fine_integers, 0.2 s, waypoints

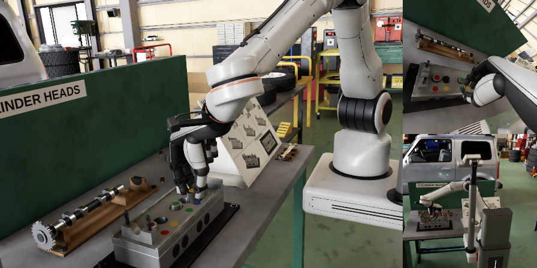R 361 450 134, 4 -5 -100, 86 -51 6, 19, tips 22 46 177, 34 86 178, 9 87 178, -15 61 80, -31 60 72. Base. Camera -13 1051 476, 47 -83 -29, -88 -48 -6
36095,44975,13371,26735,15288,189,1877,2161,4638,17668,3427,8617,17839,907,8674,17751,-1457,6088,7956,-3132,5967,7206,0,0,0

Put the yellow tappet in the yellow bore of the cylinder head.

39885,49063,12385,25539,18050,252,410,2423,5973,17285,3240,7806,17639,893,8190,17567,-1489,6132,7923,-3054,5928,7174,4,5,1
